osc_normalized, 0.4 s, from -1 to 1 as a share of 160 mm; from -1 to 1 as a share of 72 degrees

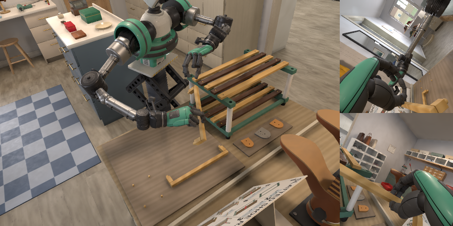R 537 -405 221, 48 53 -70, 65 32 69, 10, tips 15 35 124, 23 60 125, 7 60 124, -10 42 56, -22 42 51. L 428 -267 327, 14 -59 -79, 33 78 -52, 35, tips 15 -22 125, 24 -72 126, 7 -72 125, -10 -40 66, -22 -39 60. Base. Camera 879 -975 839, -49 58 -65, 81 57 -11

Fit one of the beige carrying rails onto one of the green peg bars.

[-0.168, 0.316, 0.324, 0.071, -0.186, 0.257, 1.00, 0.002, -0.004, -0.006, 0.000, 0.000, 0.000, 0.002, -0.007, -0.008, 0.003, 0.010, -0.004, 0.000, 0.000, 0.000, -0.002, 0.002, -0.028, 0.000, 0.000, 0.000, 0.27, 0.000, 0.000, 0.000, 0.000, 0.000, 0.000, 0.000, 0.000, 0.000, 0.000, 0.000, 0.000, 0.000, 0.000, 0.000, 0.000, 0.000, 0.000]
